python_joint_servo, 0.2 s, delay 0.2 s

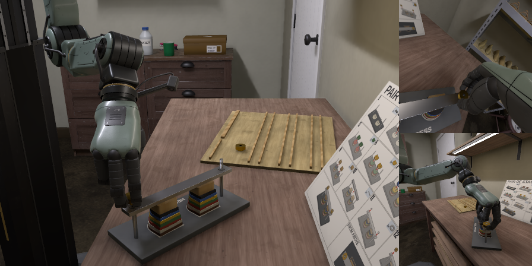R joints 40 3 97 -21 -69 36, 442 -369 108, 1 0 -100, 28 -96 0, 20, tips 20 35 149, 31 75 150, 8 75 149, -14 52 68. Torso joints 826. Base. Camera 737 -925 452, -27 90 -35, 96 28 -2
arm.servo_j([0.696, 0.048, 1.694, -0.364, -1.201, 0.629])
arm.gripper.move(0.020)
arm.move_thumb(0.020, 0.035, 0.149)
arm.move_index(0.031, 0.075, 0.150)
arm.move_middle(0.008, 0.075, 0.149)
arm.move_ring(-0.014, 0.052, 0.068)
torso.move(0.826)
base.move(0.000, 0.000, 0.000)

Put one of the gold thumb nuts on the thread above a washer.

arm.servo_j([0.586, 0.161, 1.555, -0.604, -1.485, 1.209])
arm.gripper.move(0.006)
arm.move_thumb(0.021, 0.045, 0.147)
arm.move_index(0.030, 0.070, 0.149)
arm.move_middle(0.008, 0.071, 0.148)
arm.move_ring(-0.013, 0.052, 0.067)
